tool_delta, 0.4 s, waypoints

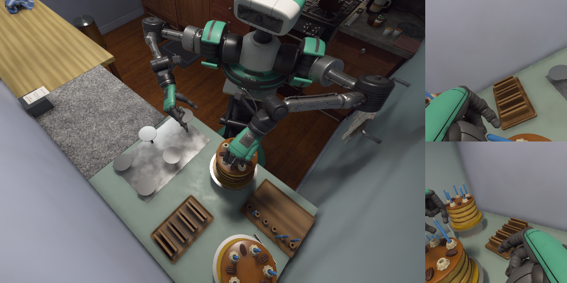R -79 610 458, 70 65 -29, -35 -3 -94, 60, tips 15 -5 124, 15 98 125, 6 44 74, -10 40 66, -22 39 60. L 68 604 290, -19 98 6, 61 7 79, 13, tips 15 -27 124, 15 -67 126, 7 -44 74, -10 -40 66, -22 -39 60. Base. Camera 887, 1 87 50, 100 -1 0

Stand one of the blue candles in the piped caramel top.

R500500500500500500499t500500500m500500499r500500499l500500500 L490499496499510499501i500500500m500500499r500500499l501500499 B500500500
